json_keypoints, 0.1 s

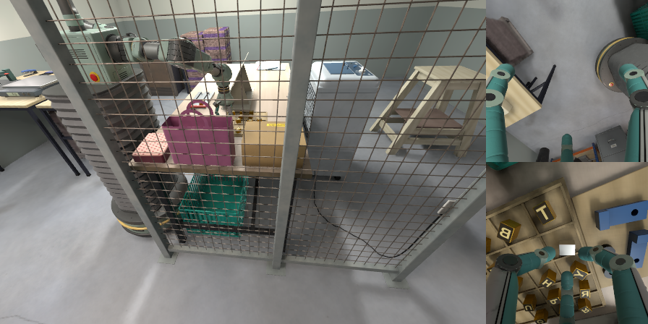R 100 -618 59, -1 0 -100, 73 68 0, 36, tips 0 -26 147, 22 13 147, -22 13 146. L 467 414 270, 0 0 -100, 0 -100 0, 142, tips 0 82 147, 71 -41 147, -71 -41 147. Base. Camera -905 -906 579, 76 16 -63, 17 -98 -5
{"right": {"points": [101.0, -618.8, 178.6, 79.9, -637.5, 58.7, 120.9, -599.4, 58.6], "thumb": [0.0, -26.3, 146.7], "index": [22.1, 13.3, 146.8], "middle": [-22.5, 13.1, 146.3]}, "left": {"points": [467.8, 413.4, 389.8, 467.2, 332.6, 269.6, 467.5, 494.7, 269.9], "thumb": [0.0, 82.0, 146.6], "index": [71.1, -41.1, 146.5], "middle": [-71.1, -41.0, 146.5]}, "base": [0.0, 0.0, 0.000]}

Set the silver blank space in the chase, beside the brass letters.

{"right": {"points": [101.7, -618.4, 163.1, 80.7, -637.0, 43.1, 121.3, -598.8, 43.1], "thumb": [0.0, -25.8, 146.7], "index": [22.1, 13.1, 146.9], "middle": [-22.1, 12.8, 146.2]}, "left": {"points": [467.6, 413.1, 389.9, 467.0, 332.4, 269.7, 467.4, 494.5, 270.2]}}
